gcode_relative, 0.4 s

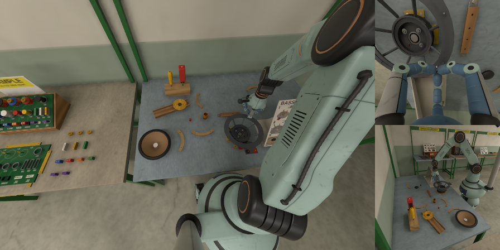R 402 -195 148, -7 -4 -100, 84 -53 -3, 5, tips 0 -11 132, 8 4 132, -10 6 132. Base. Camera 33 204 751, 48 -5 -87, -10 -99 0

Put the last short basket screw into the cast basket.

G91 G1 X-75.7 Y18.7 Z-20.8 A-1.1 B1.7 C13.8 S0.0
M100 (thumb) 0.0 0.9 0.5
M100 (middle) 0.1 -1.5 0.4
